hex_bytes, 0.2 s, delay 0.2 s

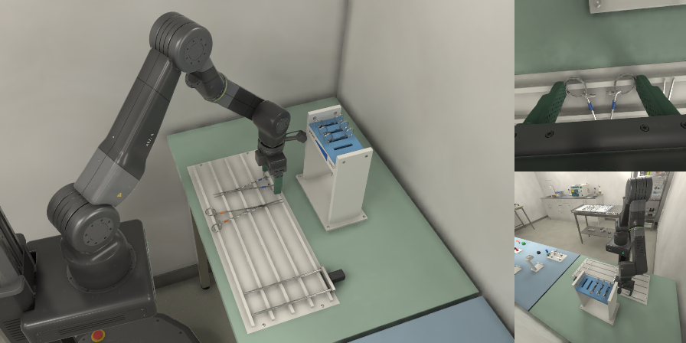R 30 1119 1063, -1 100 0, 33 0 -94, 87. Base. Camera 1142, -1 72 70, 100 1 0

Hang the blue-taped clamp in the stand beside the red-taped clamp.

7A2800602800800800385800800800
